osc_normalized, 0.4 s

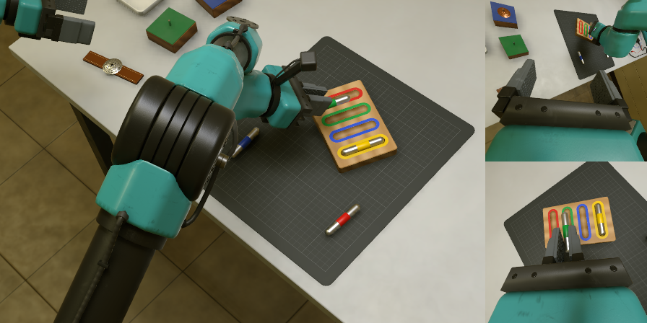R 782 -191 83, 63 -51 -59, -63 -78 0, 12. L 664 171 229, 55 -68 -49, -63 -72 30, 94. Camera 93 -610 1166, 41 36 -84, 52 -84 -11

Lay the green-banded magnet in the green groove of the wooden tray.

[0.079, -0.075, -0.088, 0.001, 0.001, -0.014, 0.99, 0.000, 0.000, 0.000, 0.000, 0.000, 0.000, -1.00]
